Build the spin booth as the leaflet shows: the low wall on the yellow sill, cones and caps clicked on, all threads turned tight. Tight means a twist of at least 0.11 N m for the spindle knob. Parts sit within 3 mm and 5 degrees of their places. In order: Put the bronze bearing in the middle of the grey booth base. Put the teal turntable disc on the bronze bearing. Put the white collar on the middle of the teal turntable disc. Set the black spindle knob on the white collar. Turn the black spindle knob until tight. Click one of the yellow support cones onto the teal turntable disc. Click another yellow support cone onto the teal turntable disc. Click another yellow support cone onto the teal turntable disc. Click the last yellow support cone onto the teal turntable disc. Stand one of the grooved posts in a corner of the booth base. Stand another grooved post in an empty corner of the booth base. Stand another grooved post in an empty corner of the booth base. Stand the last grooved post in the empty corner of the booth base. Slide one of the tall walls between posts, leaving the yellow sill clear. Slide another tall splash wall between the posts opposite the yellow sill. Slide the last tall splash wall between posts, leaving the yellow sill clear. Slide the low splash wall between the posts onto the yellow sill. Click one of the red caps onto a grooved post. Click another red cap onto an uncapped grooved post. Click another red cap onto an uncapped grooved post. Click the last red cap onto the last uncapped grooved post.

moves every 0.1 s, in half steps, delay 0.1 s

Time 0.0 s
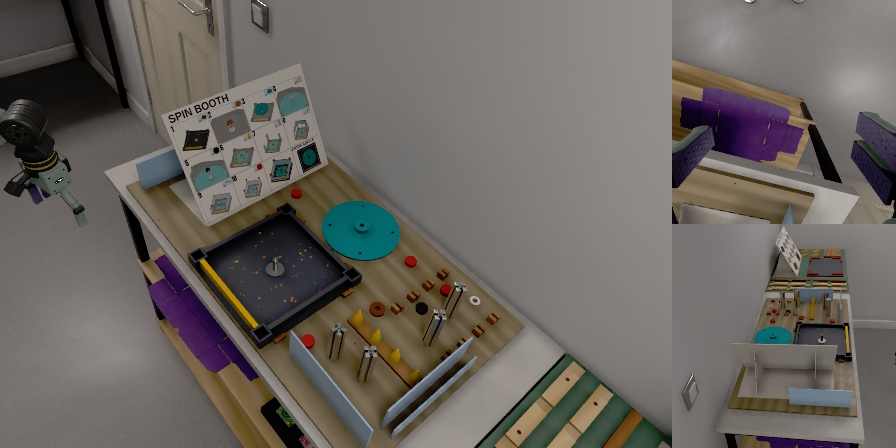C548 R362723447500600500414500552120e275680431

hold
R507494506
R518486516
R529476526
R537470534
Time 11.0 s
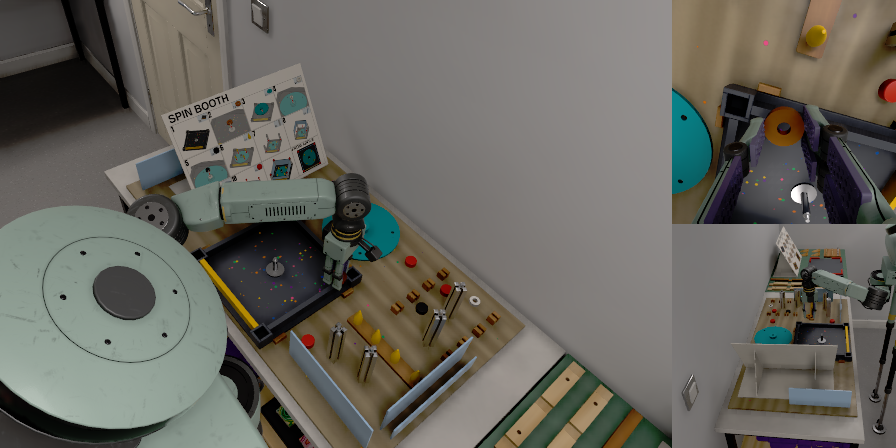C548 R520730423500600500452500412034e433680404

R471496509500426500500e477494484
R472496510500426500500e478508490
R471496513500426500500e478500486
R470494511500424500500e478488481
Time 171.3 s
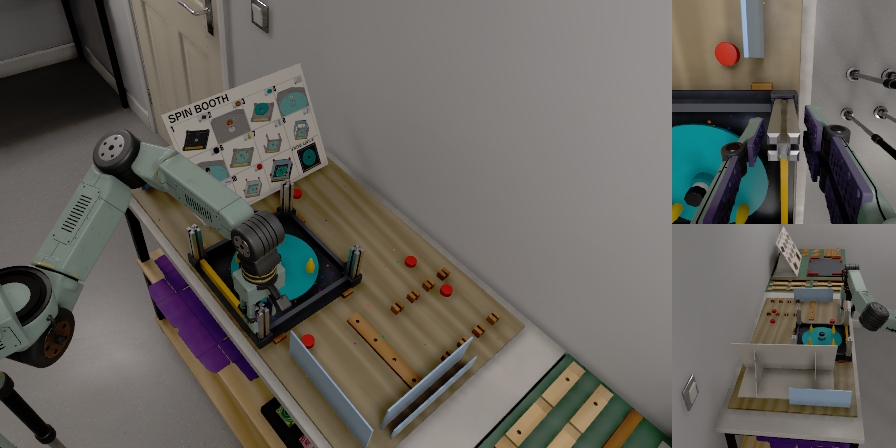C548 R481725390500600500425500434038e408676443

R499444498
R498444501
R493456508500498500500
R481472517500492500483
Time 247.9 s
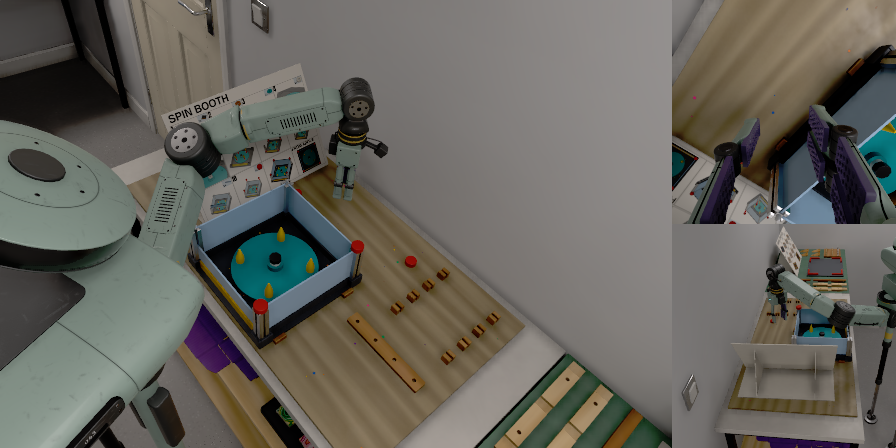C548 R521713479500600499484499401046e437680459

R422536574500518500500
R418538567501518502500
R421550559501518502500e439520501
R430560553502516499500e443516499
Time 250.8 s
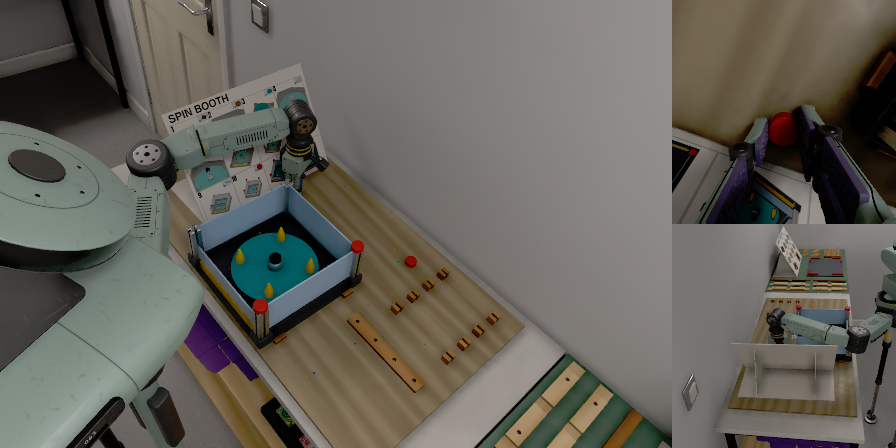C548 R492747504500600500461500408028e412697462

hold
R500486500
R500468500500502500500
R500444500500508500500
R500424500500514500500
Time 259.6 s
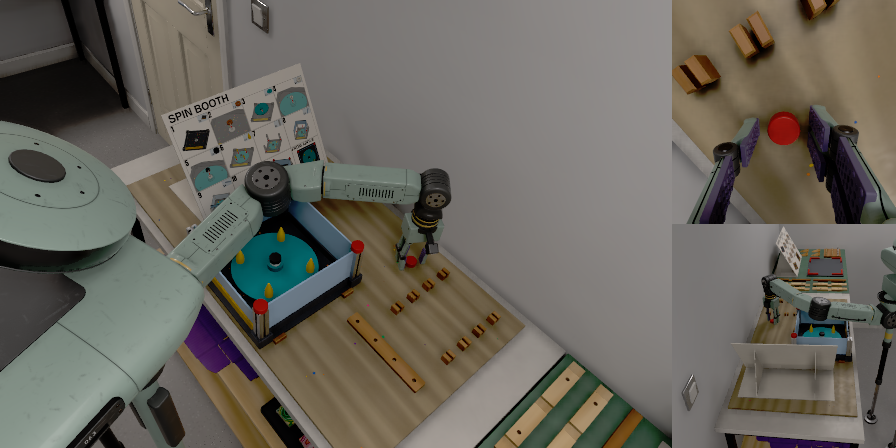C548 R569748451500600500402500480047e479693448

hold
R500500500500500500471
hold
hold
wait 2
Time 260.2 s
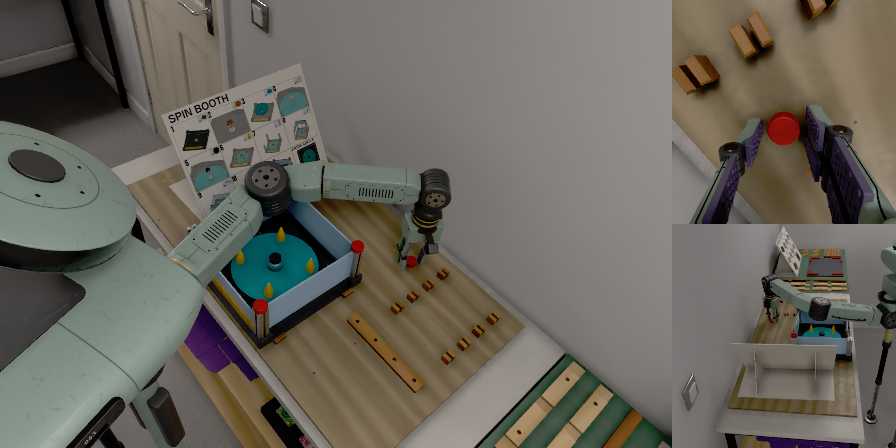C548 R569748451500600500402500480036e479693448

hold
hold
hold
hold
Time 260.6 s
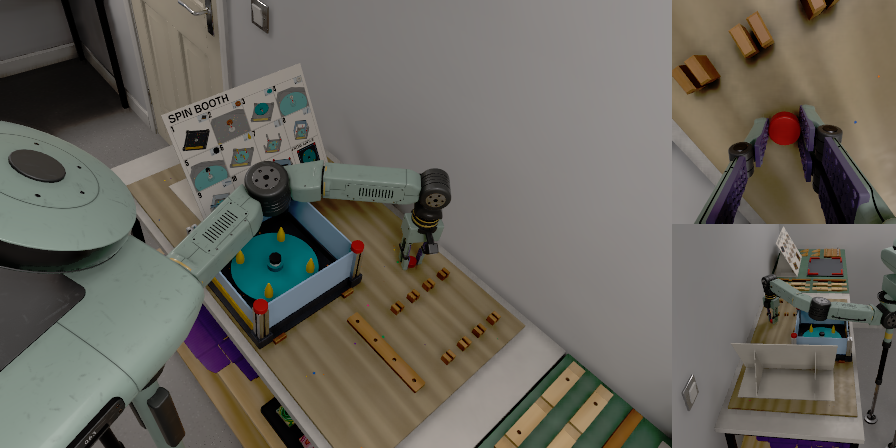C548 R569748451500600500402500480028e479693448

hold
R500486500
R500468500
R500444500
R500424500500502500500
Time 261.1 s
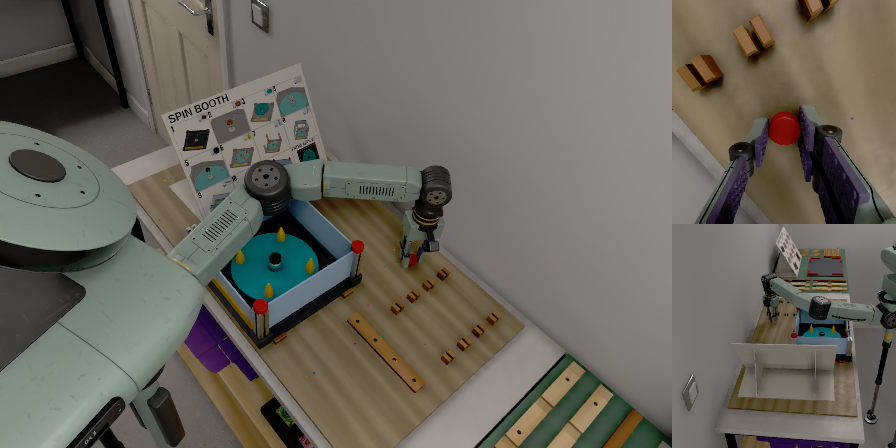C548 R569744451500600500402500480028e479692448

R497404499500504500500
R491396500500506500500
R477400497500506500500
R458408495500508500500
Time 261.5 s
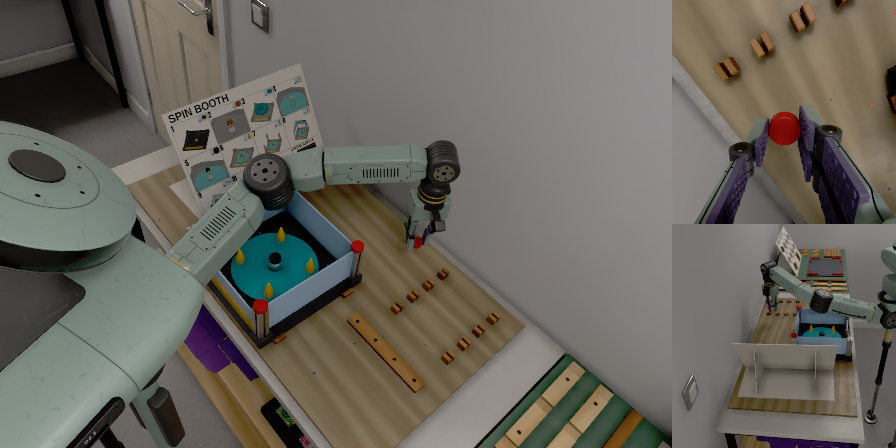C548 R568726451501600500402500483028e479684444

R435428492500510500500
R415450492499512503500e422462526
R403474493499514503500
R393486491499516503500
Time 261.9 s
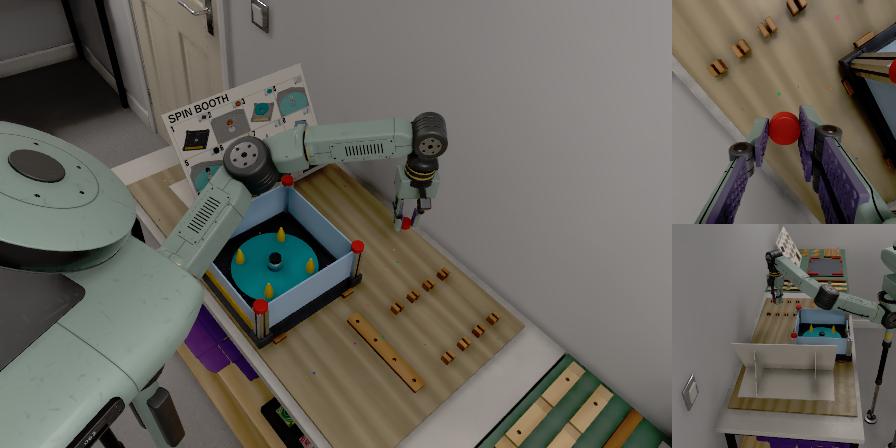C548 R555710450501600501401501490028e468674447

R392496489496516502500
R390500488496516502500
R390502488499516503500
R392502489499516503500
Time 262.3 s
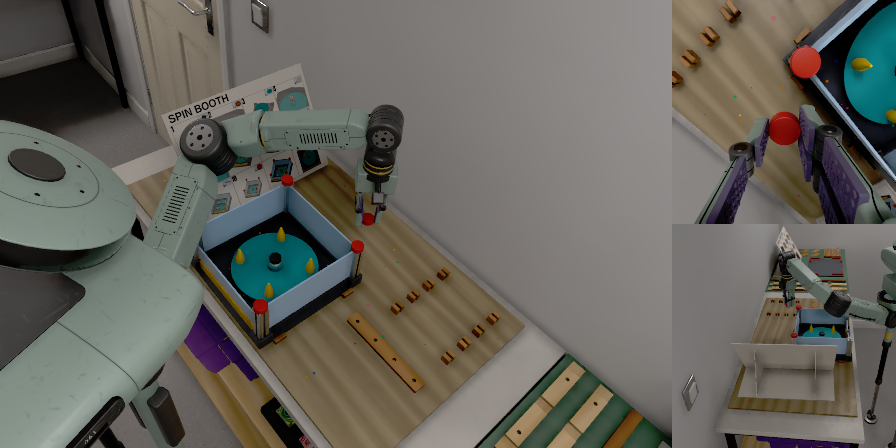C548 R533708448501600500400501501028e445672454

R392500489497516503500
R390500490497516503500
R390500490498516501500
R392502489498514501500
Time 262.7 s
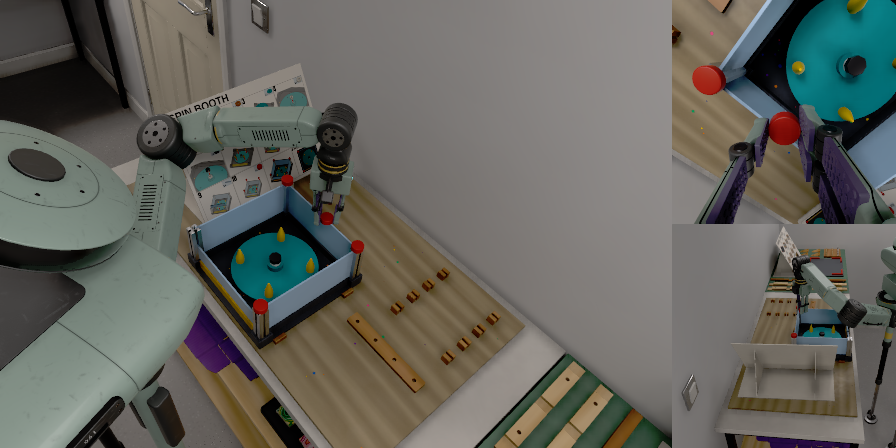C548 R509707446501600500401501514028e423674456

R390502488499516503500
R392500489499516503500e400510472
R392500489497516503500e393500458
R392500489497516503500e389500449
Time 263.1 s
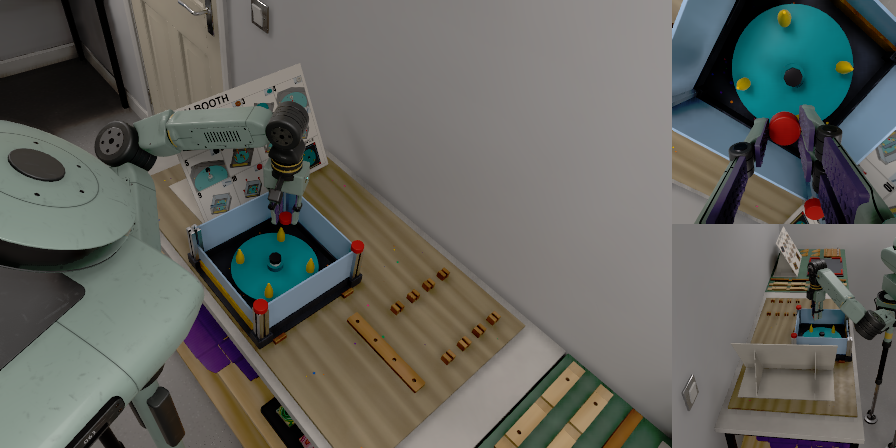C548 R486707443501600501403501525028e402678453

R392500489498516501500e394502440
R390500490498516501500e392500426
R392500489498514501500e396502415
R397500489499514503500e410506416
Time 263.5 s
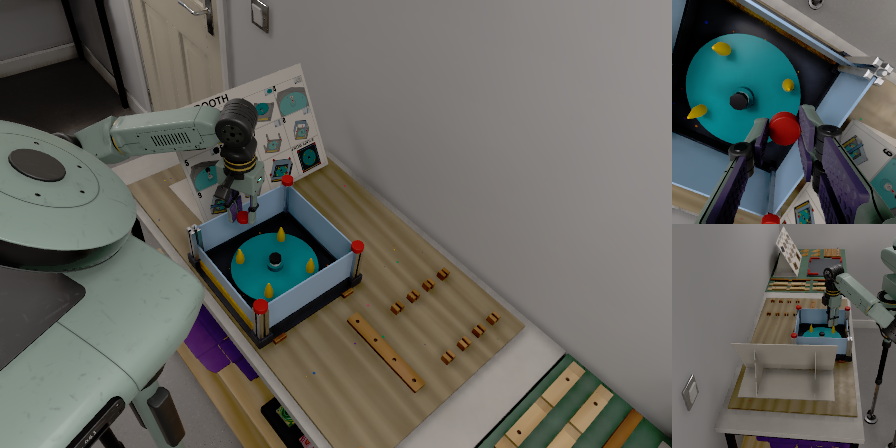C548 R463707441501600500407501536028e378679440

R403500489499514503500e420506413
R419500490498512501500e435498413
R440500494498508501500e454492426
R462500497499506503500e473496455
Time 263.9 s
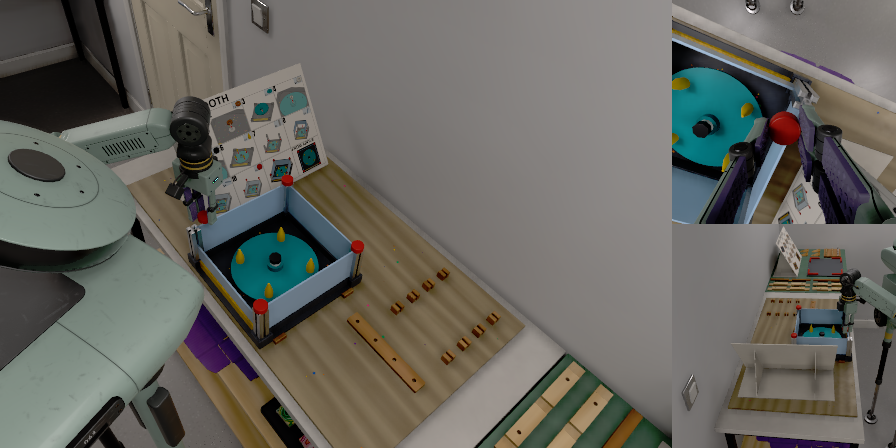C548 R443707439501600500411501545028e360680422

R482500499
hold
hold
hold
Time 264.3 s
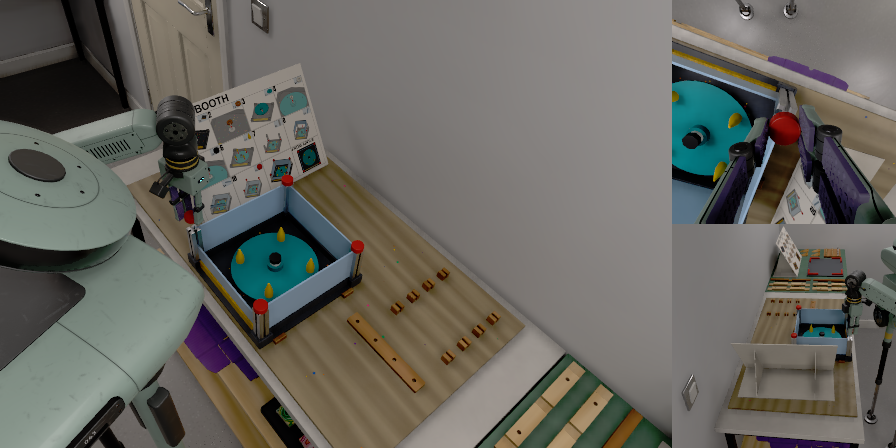C548 R437707439499600500412500547028e357679416

R501514502
R499524503
R498526501
R500520500
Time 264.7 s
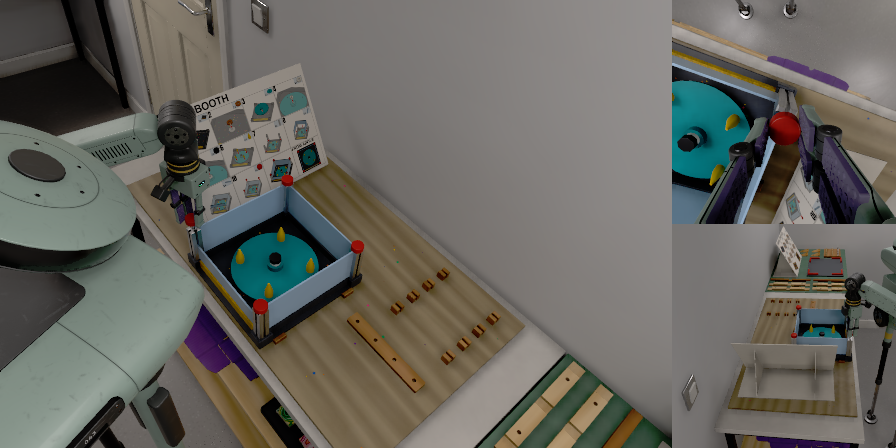C548 R437710439499600499412500547028e357681416

R500516500e496498491
R500514500e494490481
R500514500e495486478
R500512500e494488481
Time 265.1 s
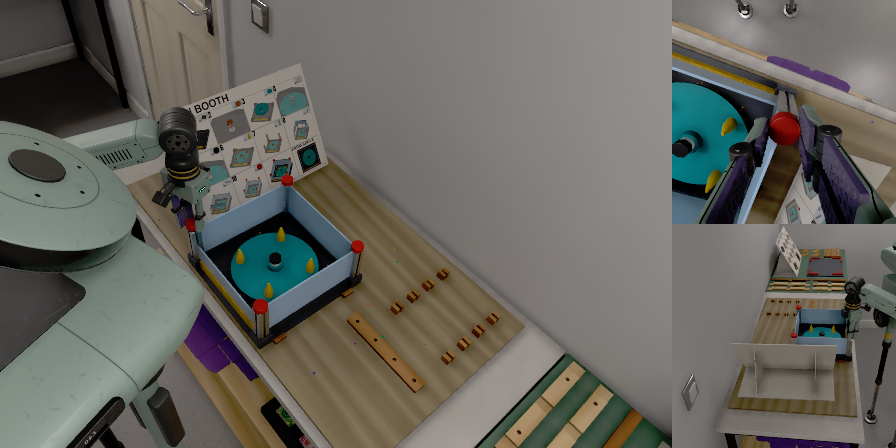C548 R437714439499600499412500547028e356681415

R500512500e495494489
R500512500e494504496
R500514500e496508500
R500518500e496508500
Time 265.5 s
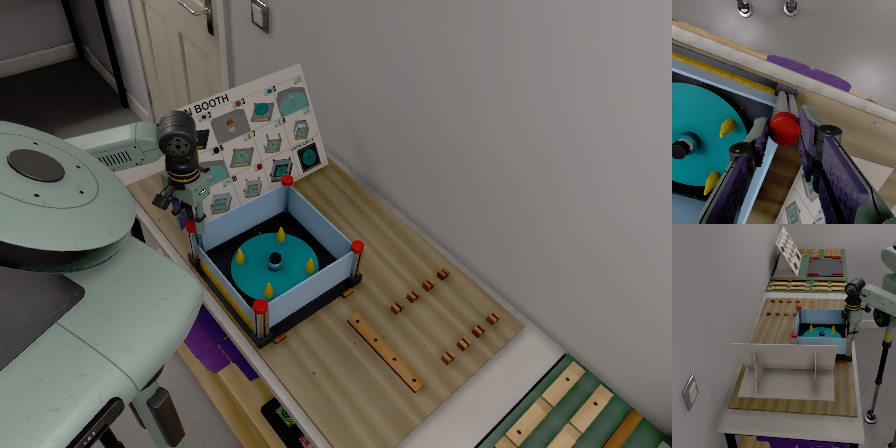C548 R437715439500600500412500547028e355679412

hold
hold
R500510500
R500502500
R499494498
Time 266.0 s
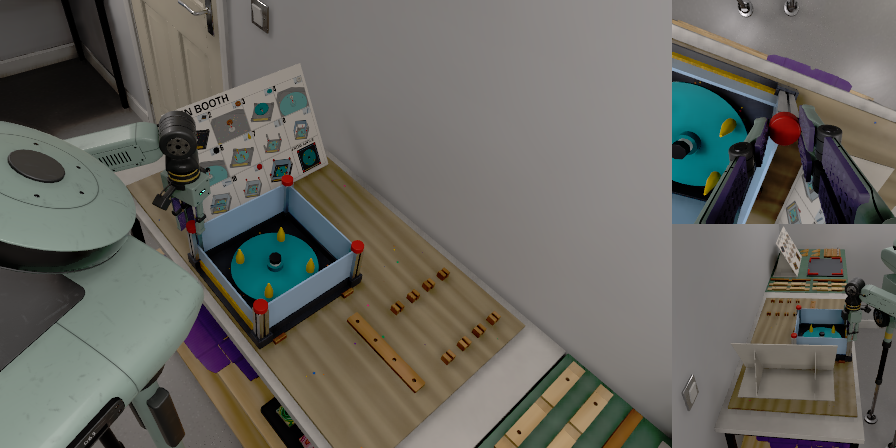C548 R437715439500600500412500547028e355679412

R499490498500500500500
R500490500
hold
hold
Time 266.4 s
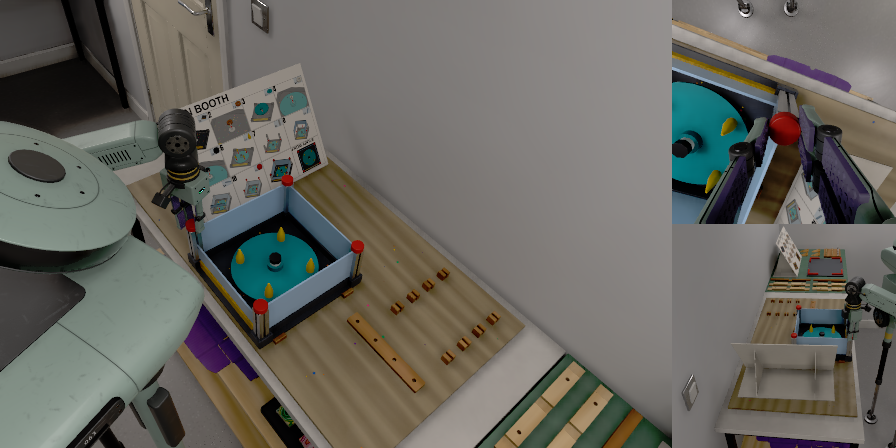C548 R437714439500600500412500547028e355679412

hold
R500504500
R500508500
hold
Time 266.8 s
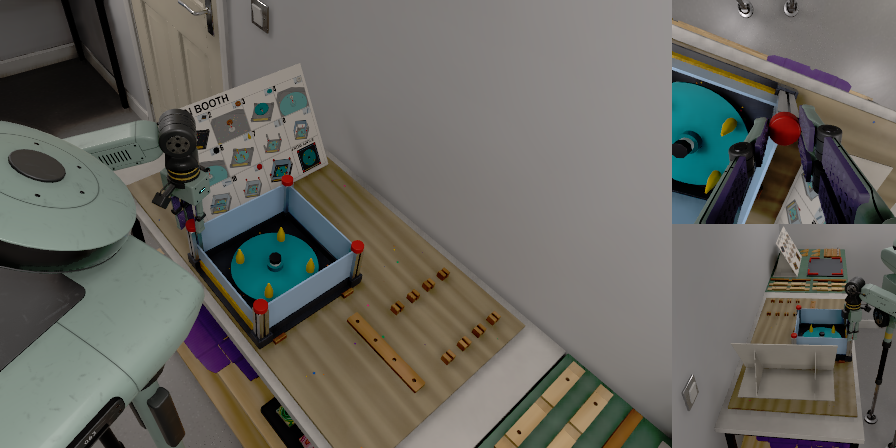C548 R437715439500600500412500547028e355679412

R500500500500500500515
hold
hold
hold
